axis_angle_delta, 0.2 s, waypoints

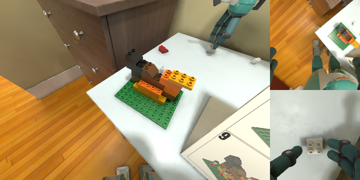R 533 -357 45, -1 0 -100, 90 -44 -1, 43, tips 0 -31 146, 12 29 147, -12 29 147. L 349 132 388, 0 0 -100, 0 -100 0, 126, tips 0 75 145, 12 -74 147, -12 -74 147. Base. Head -4 54. Camera 180 -5 225, 59 -4 -81, -7 -100 0

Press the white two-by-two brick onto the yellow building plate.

right position: -0.2 -0.2 -1.8; rotation: 0.11 -0.10 0.99 0.5; gripper: 4.3; thumb: 0.0 0.0 0.0; index: 0.0 0.0 0.0; middle: 0.0 0.0 0.0
left position: -0.1 0.0 0.1; rotation: -1.00 0.06 -0.01 0.2
base: 0.0 -0.1 0.0
head: -0.1 -0.1
